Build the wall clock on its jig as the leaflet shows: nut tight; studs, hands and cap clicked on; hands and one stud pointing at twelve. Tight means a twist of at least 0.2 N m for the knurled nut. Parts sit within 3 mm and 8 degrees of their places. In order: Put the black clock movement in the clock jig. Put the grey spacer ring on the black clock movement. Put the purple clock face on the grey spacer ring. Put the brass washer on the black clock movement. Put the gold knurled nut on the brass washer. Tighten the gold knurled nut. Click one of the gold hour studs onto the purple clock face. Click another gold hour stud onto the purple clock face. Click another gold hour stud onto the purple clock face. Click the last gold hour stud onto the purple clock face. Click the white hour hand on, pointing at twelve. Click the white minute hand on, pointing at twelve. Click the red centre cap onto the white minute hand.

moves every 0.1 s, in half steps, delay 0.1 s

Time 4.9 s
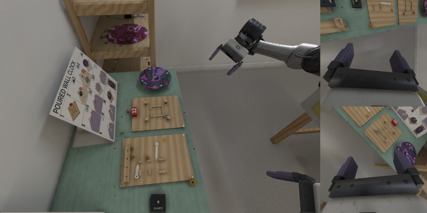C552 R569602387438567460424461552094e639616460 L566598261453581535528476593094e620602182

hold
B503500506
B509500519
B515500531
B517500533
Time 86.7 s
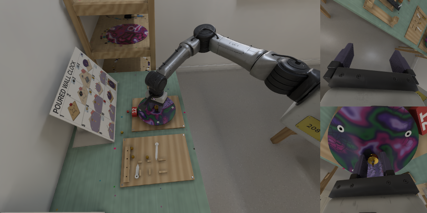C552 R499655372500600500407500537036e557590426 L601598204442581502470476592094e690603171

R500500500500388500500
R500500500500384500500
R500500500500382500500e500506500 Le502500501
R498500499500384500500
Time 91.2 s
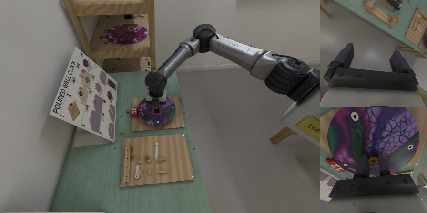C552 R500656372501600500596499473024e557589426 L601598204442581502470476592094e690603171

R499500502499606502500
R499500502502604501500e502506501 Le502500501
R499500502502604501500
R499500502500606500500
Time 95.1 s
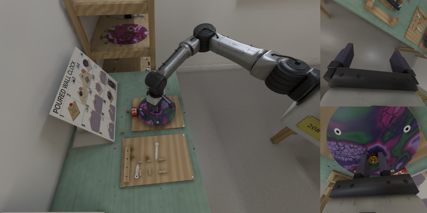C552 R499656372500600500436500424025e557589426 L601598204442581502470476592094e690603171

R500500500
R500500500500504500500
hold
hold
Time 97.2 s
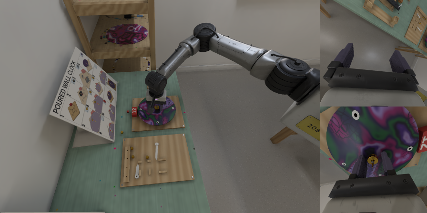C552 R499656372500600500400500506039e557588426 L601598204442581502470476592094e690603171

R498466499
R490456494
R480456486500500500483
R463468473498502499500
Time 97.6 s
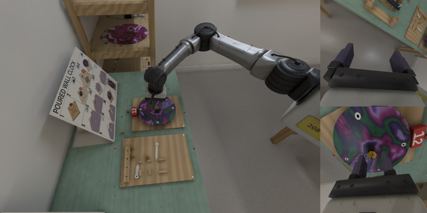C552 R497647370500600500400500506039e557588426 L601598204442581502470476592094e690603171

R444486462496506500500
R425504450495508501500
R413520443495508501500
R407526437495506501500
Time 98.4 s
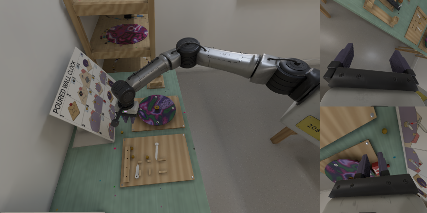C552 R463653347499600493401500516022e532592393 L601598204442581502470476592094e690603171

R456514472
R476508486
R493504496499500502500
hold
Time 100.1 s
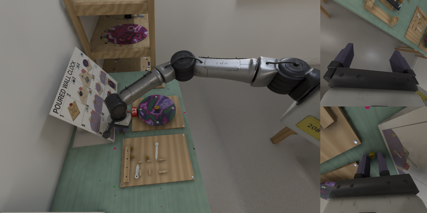C552 R457665343498600492402500517018e529598383 L601598204442581502470476592094e690603171

hold
hold
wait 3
R500486500
R504470500
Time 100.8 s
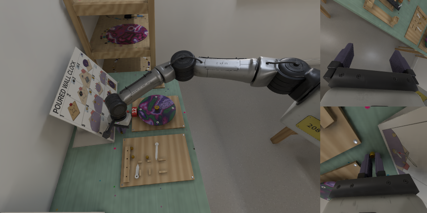C552 R458664343498600492402500517011e529598384 L601598204442581502470476592094e690603171

R516460505498498499500
R533460508498494499500
R557466513498490499500
R576474518498488499500e539476579
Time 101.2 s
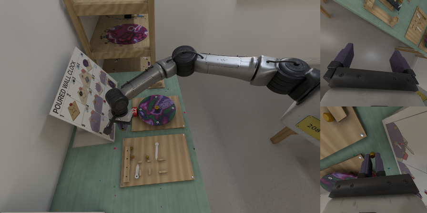C552 R463656344498600491401500514011e532594394 L601598204442581502470476592094e690603171

R592484522498488499500e546478583
R600492523497486498500
R600496523497484498500
R596498523497486498500
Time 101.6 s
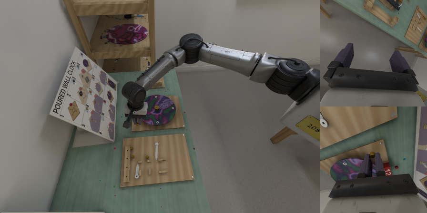C552 R483653349499599489400500504011e543590411 L601598204442581503470476592094e690603171

R582502519498488499500
R563506515498490499500
R540512508
R520512502499496497500
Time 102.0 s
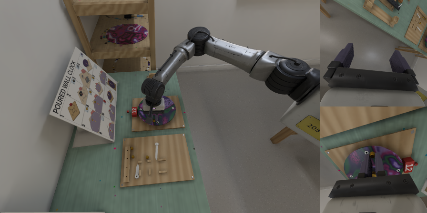C552 R499653353500599488400500496011e551589420 L601598204442581502470476592094e690603171

R506508501
R502504501500500500500
hold
hold
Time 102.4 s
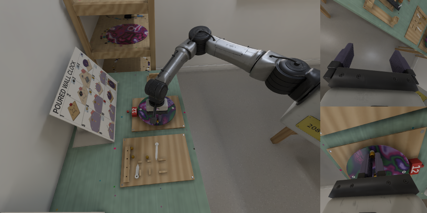C552 R501655354501599488400500495011e551589420 L601598204442581502470476592094e690603171

hold
hold
R502502501
hold
hold
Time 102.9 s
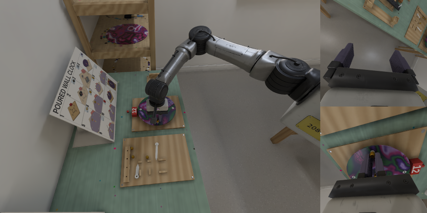C552 R501655354501599488400500495011e551589420 L601598204442581502470476592094e690603171

hold
R500502500
R500504500
R500508500
R500510500
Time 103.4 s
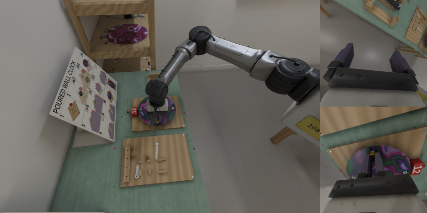C552 R501656354501599488400500495011e551589420 L601598204442581502470476592094e690603171

R500514500502500501500
R500518500
R500522500
R500526500504500500500
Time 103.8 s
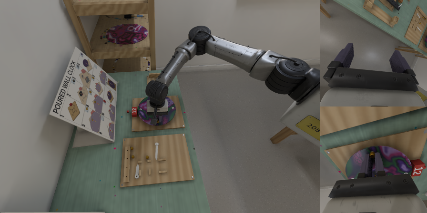C552 R501657354501599488400500495011e551589420 L601598205442581502470476592094e690603171

R500528500507500500500
R500530500509500501500
R500528500506500501500
R500528500506500501500
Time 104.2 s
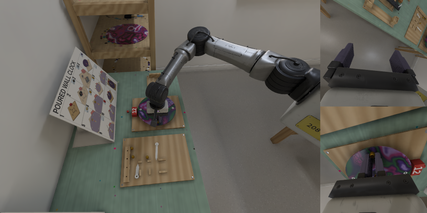C552 R501657354500600494400500495011e549590419 L601598205442581502470476592094e690603171

hold
R500526500504500500500
R500518500
R500510500
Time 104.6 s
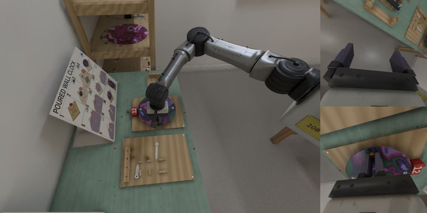C552 R501657354500600496400500495011e549590418 L601598204442581502470476592094e690603171

R500502500
R500496500
R500496500
hold
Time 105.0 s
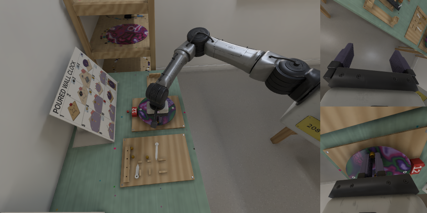C552 R501657354500600497400500495011e549590418 L601598204442581502470476592094e690603171

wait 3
R500500500
R500502500500500500515
hold
hold
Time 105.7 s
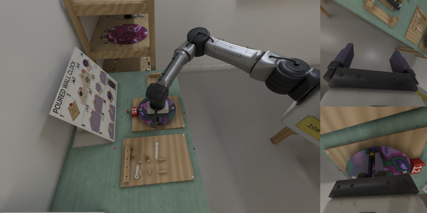C552 R501657354500600497400500495011e549590418 L601598204442581502470476592094e690603171

hold
hold
hold
hold
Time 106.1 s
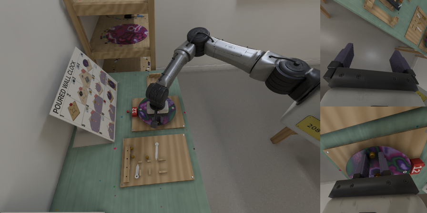C552 R501657354500600497400500495026e549590418 L601598204442581502470476592094e690603171

hold
R498486499
R499470495500500500505
R493464480
R488468462498498499500
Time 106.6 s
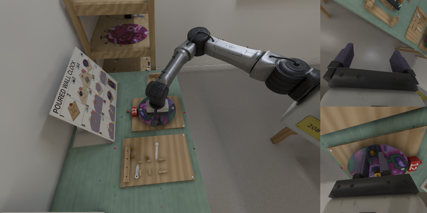C552 R500652352500600497400500495030e548590418 L601598204442581502470476592094e690603171

R481480438497498501500
R476492416497498501500
R474504400496498500500e443504424
R469512395496498500500e444500415
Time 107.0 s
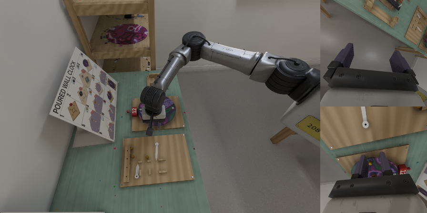C552 R496649335500600494400500493031e539591405 L601598204442581502470476592094e690603171

R469514400497498501500e451506415
R473512409497498501500
R480510428497498501500
R487508448
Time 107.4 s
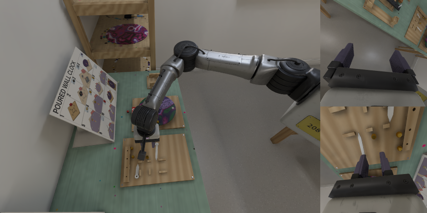C552 R490652315501600492400500492031e530592388 L601598204442581502470476592094e690603171

R492506474498500499500
hold
hold
R502500501
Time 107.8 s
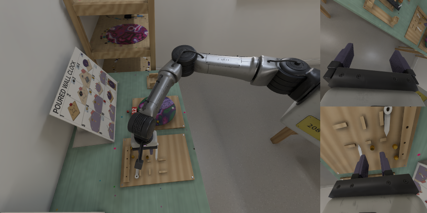C552 R489653311501600491400500492031e529593385 L601598204442581502470476592094e690603171

hold
R500512500
R501524503499498502500
R502534501
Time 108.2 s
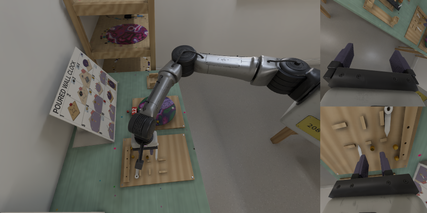C552 R489655311501600491400500491031e529594385 L601598204442581502470476592094e690603171

R502540501
R500532500
R500520500
R500510500
